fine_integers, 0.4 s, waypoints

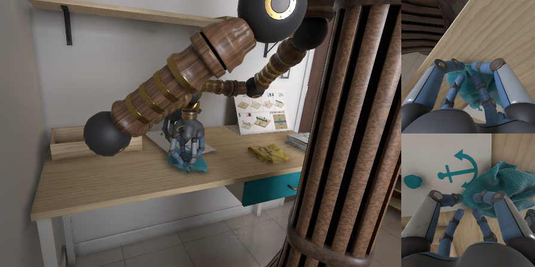R 578 -180 68, 0 0 -100, -17 99 0, 40, tips 0 -29 179, 30 0 179, 0 30 179, -30 0 179. L 426 -36 61, 0 0 -100, 58 81 0, 29, tips 0 25 179, 24 0 178, 0 -24 179, -24 0 179. Base. Camera -69 766 498, 46 -83 -32, -86 -50 7
57835,-18007,6828,2675,-31271,-16,3976,0,-2947,17894,3003,-10,17872,-13,2990,17886,-2989,44,17919,42618,-3636,6053,9565,29893,25,2928,0,2478,17866,2412,-2,17845,12,-2411,17869,-2435,31,17874,0,0,0

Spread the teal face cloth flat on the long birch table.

58010,-18036,3785,2675,-31268,-17,3961,0,-3022,17891,3025,-10,17908,-13,2978,17890,-3001,46,17916,42472,-3583,2641,9564,29896,24,2960,0,2494,17872,2449,-2,17861,12,-2446,17886,-2471,31,17890,-5,-5,3
